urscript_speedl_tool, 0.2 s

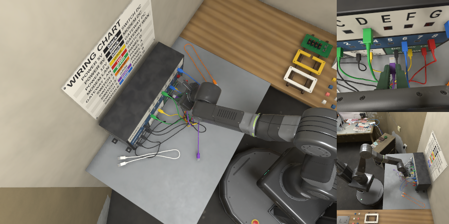R 38 980 372, -43 86 27, 52 0 85, 12. Base. Camera 1878, -1 95 30, 100 1 0

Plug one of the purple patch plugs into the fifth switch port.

speedl(in_tool([0.066, 0.002, 0.053, 0.00, 0.00, 0.00]), a=5)
rq_move(255)
set_base([0.000, 0.000, 0.00])
